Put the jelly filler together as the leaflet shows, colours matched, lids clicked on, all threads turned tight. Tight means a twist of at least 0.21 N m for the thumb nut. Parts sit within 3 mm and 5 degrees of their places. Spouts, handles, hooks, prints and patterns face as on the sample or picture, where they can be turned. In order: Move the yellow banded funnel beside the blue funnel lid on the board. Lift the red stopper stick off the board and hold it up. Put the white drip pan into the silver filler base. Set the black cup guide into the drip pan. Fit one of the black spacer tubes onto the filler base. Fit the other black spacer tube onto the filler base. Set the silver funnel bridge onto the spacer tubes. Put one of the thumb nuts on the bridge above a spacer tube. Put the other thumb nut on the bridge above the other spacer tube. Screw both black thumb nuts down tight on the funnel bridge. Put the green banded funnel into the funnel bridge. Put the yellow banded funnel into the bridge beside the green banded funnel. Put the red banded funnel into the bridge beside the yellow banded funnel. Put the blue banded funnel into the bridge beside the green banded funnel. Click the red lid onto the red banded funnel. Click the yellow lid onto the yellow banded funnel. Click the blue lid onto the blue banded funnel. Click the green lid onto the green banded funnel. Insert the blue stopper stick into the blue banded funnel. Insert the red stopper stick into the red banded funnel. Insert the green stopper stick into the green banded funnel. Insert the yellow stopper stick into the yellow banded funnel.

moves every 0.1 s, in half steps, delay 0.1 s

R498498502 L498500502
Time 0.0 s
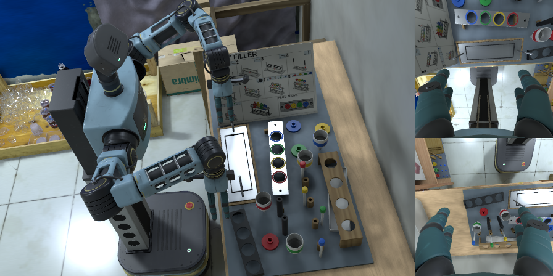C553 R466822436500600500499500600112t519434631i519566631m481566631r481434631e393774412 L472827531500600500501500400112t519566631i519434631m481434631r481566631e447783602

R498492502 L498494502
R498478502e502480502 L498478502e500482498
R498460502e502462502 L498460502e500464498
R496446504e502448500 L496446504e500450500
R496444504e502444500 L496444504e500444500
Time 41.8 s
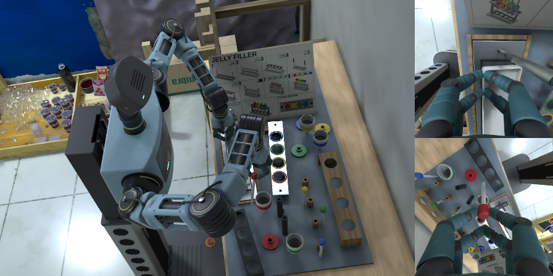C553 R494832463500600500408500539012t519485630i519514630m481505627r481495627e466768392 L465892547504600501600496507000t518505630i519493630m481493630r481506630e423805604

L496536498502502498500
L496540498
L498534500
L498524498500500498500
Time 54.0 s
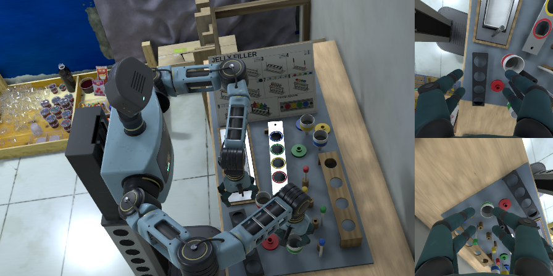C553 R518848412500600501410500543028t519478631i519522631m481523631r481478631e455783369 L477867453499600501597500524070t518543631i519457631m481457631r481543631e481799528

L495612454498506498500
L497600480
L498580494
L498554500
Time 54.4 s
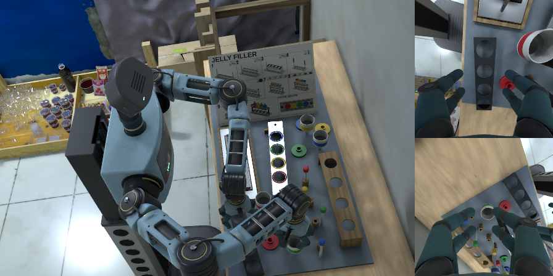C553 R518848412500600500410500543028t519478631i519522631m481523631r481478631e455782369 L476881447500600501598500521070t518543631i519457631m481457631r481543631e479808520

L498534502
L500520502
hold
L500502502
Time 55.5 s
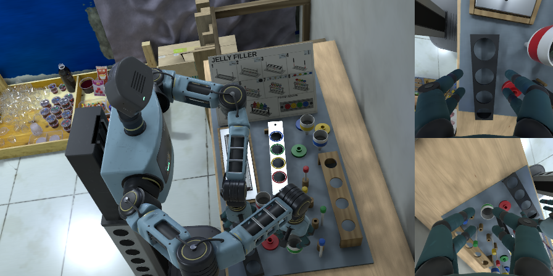C553 R518848412500600500410500543028t519478631i519522631m481523631r481478631e455782369 L476887447500600501598500521070t518543631i519457631m481457631r481543631e478810520

hold
hold
hold
L498510502
L498522502
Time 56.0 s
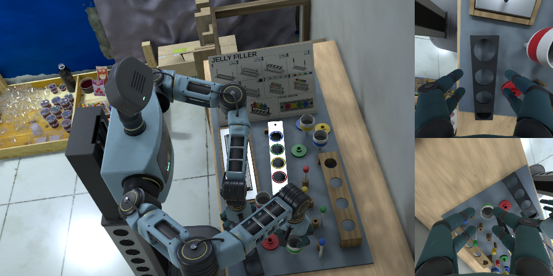C553 R518848412500600500410500543028t519478631i519522631m481523631r481478631e455782369 L476888447500600501598500521070t518543631i519457631m481457631r481543631e479810520

L500540502498500500500
L500550502
L500550502
L498542502
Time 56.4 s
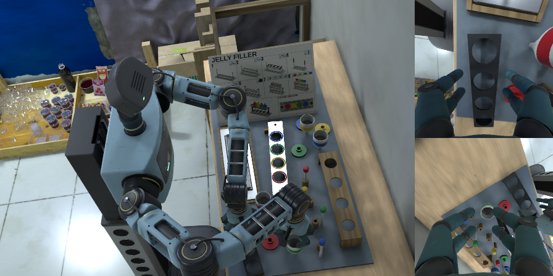C553 R518848412500600500410500543028t519478631i519522631m481523631r481478631e455782369 L477896447500600500598500521070t518543631i519457631m481457631r481543631e478814519

L498530502
L498518502
L498510502
hold
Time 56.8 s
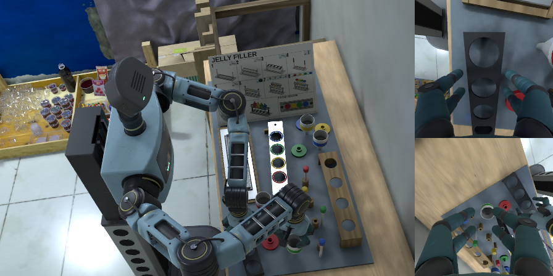C553 R518848412500600500410500543028t519478631i519522631m481523631r481478631e455782369 L477899447500600500598500521070t518543631i519457631m481457631r481543631e477816518

hold
Lt500494500i500506500m500506500r500493500
Lt500488500i500512500m500512500r500488500
Lt500492500i500507500m500507500r500493500
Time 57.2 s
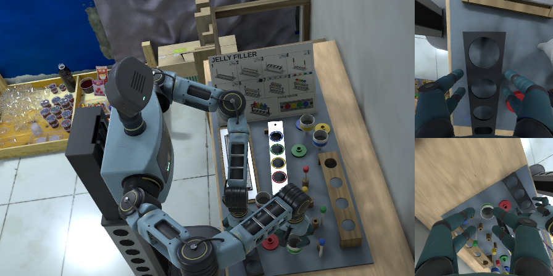C553 R518848412500600500410500543028t519478631i519522631m481523631r481478631e455782369 L477899447500600500598500521060t518538631i519462631m481462631r481538631e477816518

Li500507500m500507500r500493500
Lt500492499i500515498m500514498r500485498
Lt500486497i500523495m500523495r500477495
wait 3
L498482502
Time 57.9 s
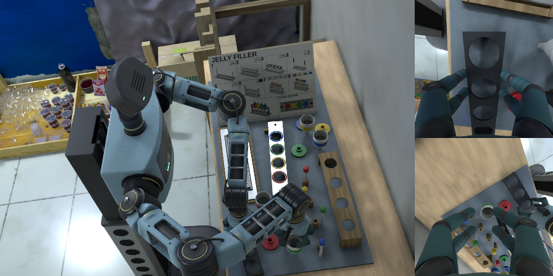C553 R518848412500600500410500543028t519478631i519522631m481523631r481478631e455782369 L477899447500600500598500521053t518534631i519466631m481466631r481534631e477816518

R498500504t500498500i500502500m500502500r500498500 L498464502
R497504516500494500500 L498434502
R494510530500488500500m500501500 L498408502
R492520558500476500500 L498390504
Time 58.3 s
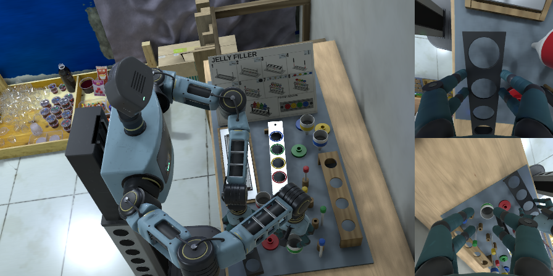C553 R518849414500600500409500541032t519476631i519524631m481524631r481476631e456783369 L477891447500600500598500521053t518534631i519466631m481466631r481534631e478812520

R488530583500466500500 L498382504
R487538603500458500500 L498380506
R484542613500454498500 L499380512
R482544617502452498500 L498386530
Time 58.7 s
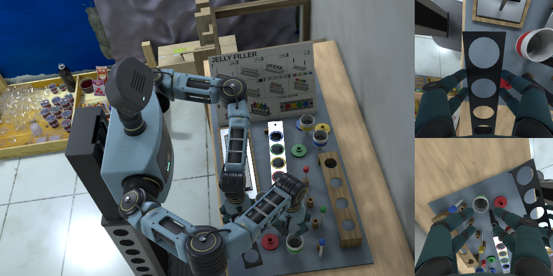C553 R516855430500600500402500519032t519476631i519524631m481524631r481476631e462783376 L477870448500600500598500521053t518534631i519466631m481466631r481534631e480802523

R482546617502452498500 L496394554500502500500
R485550605502458500500e548512567 L496418586500504500500
R486554589500464500500e540518559 L496444614500506500500
R490554561e529520544 L495468634502506500500
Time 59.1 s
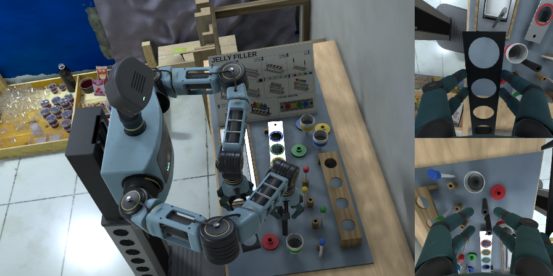C553 R514863446500600500400500496032t519476631i519524631m481524631r481476631e470786386 L477857461501600499598499519053t518534631i519466631m481466631r481534631e481795535

R494550534500486498500 L496482644502506500500e485482637
R495538514 L494490646502506500500e473484640
R496526504502498498500 L494494648502506500500
L492496648502508500500
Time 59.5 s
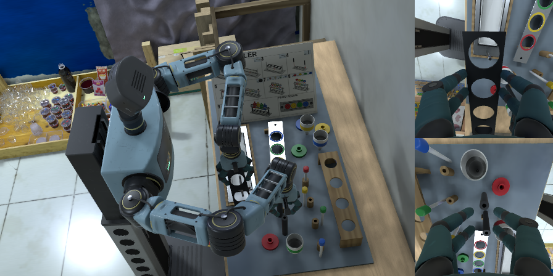C553 R513869449500600500400500492032t519476631i519524631m481524631r481476631e472788389 L476855481501600499599499516053t518534631i519466631m481466631r481534631e477792557

R498506500 L494496650
L494496650502508502500
L494496650
L494498648502508502500
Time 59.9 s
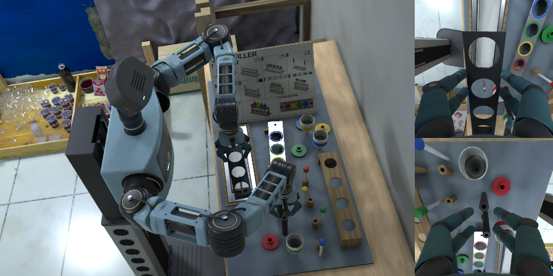C553 R513870449500600501400500492032t519476631i519524631m481524631r481476631e472789389 L476855504501600499599499512053t518534631i519466631m481466631r481534631e465793580

L494504646
L493526638502506500500
L494554624502506500500
L494588592
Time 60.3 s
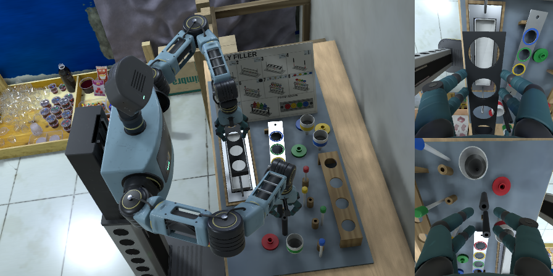C553 R513870449500600501400500492032t519476631i519524631m481524631r481476631e472789389 L475858526501600498600499509053t518534631i519466631m481466631r481534631e445797597

L496614558
L496626530e492530503
L497624514
L496604506
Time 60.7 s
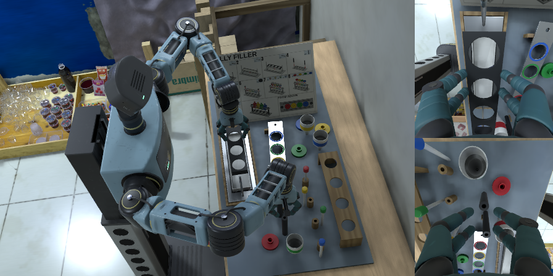C553 R513870449500600500400500492032t519476631i519524631m481524631r481476631e472789389 L475878533500600499600500508053t518534631i519466631m481466631r481534631e440803599

L494580502
L494554500
L496532500
L498516500
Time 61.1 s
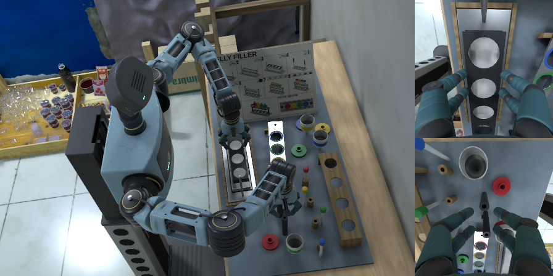C553 R513870449500600500400500492032t519476631i519524631m481524631r481476631e472789389 L475887534500600499600500508053t518534631i519466631m481466631r481534631e442806598

hold
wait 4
L498500498
R498500498 L498500496
R498500496
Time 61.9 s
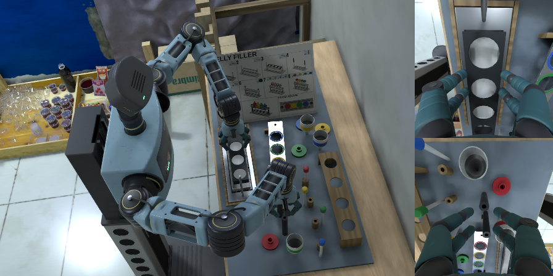C553 R513870449500600500400500492032t519476631i519524631m481524631r481476631e472789389 L475887534500600499600500508053t518534631i519466631m481466631r481534631e442806598

hold
hold
hold
hold
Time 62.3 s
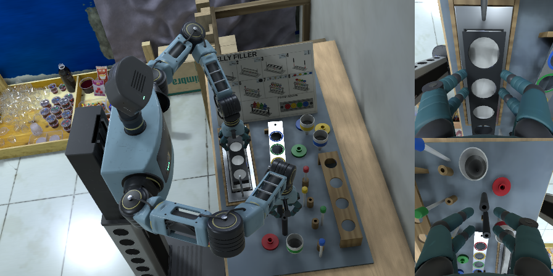C553 R513870448500600500400500492032t519476631i519524631m481524631r481476631e472789389 L475887533500600499600500508053t518534631i519466631m481466631r481534631e443806598

L496512498
L496526498500502500500
L496536498
L496538498
L496532498498500500500
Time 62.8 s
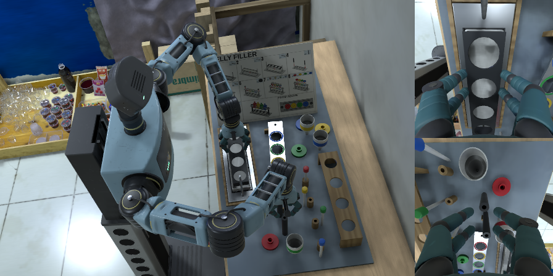C553 R513870448500600500400500492032t519476631i519524631m481524631r481476631e472789389 L474891533500600500600500507053t518534631i519466631m481466631r481534631e444808597

L498524498
hold
hold
hold
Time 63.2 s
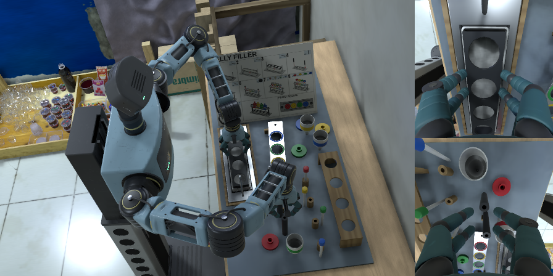C553 R513870449500600500400500492032t519476631i519524631m481524631r481476631e472789389 L474895533500600499600500507053t518534631i519466631m481466631r481534631e444809597

hold
R496514500500500502500 Lt500491499i500516497m500516497r500483497
R496532500 Lt500497499i500506499m500506499r500494499
R496558498 Lt500501500i500499500m500499500r500501500
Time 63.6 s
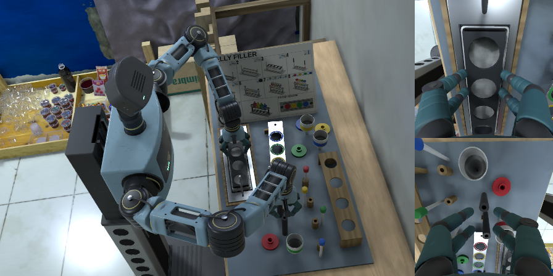C553 R513872449500600500400500492032t519476631i519524631m481524631r481476631e472790389 L474895533500600499600500507053t518534631i519465631m481465631r481534631e444809597

R498576498 Lt500503500i500497500m500497500r500503500
R498576498 Lt500505500i500495500m500495500r500505500
R496566498 Lt500507500i500494500m500494500r500507500
R496546500 Lt500505500r500505500
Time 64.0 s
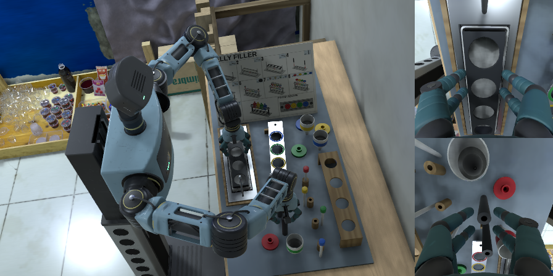C553 R513883449499600500400499492032t519476631i519524631m481524631r481476631e474796391 L474895533500600499600500507063t518540630i519461631m481461631r481539631e444809597

R496530498 Lt500502500i500498500m500498500
R498516498
hold
hold
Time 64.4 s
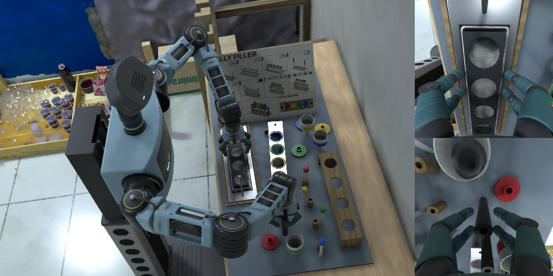C553 R513887448499600500400499492032t519476631i519524631m481524631r481476631e474798392 L474895533500600499600500507067t518542631i519458631m481459631r481542631e444809597

Rt500507500i500493500m500494500r500505500 Lt500500501
Rt500513500i500488500m500488500r500511500
Rr500511500
Ri500494499m500495500r500505500
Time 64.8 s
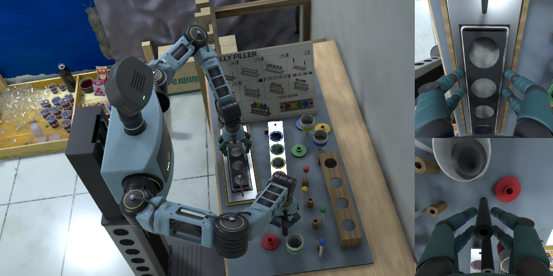C553 R513887448499600500400499492016t519485632i519517632m481515631r481484631e474798392 L474895533500600499600500507068t518542631i519458631m481459631r481542631e444809597

Rt500501499i500499499m500496500r500505500
Rt500505498i500492497m500497499r500503499
Rt500508497i500487496m500492497r500508497
Rt500510497i500484495m500490496r500509496
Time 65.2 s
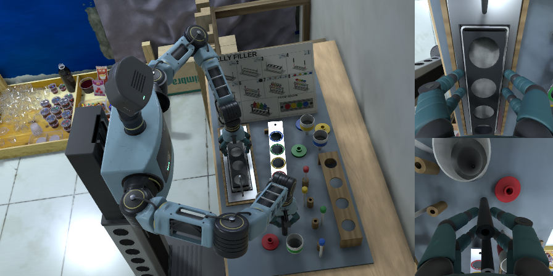C553 R513887448499600500400499492014t519486632i519516632m481509630r481490629e474798392 L474895533500600499600500507068t518542631i519458631m481459631r481542631e444809597

hold
Rt500509496m500496498r500504498
Ri500486494
hold
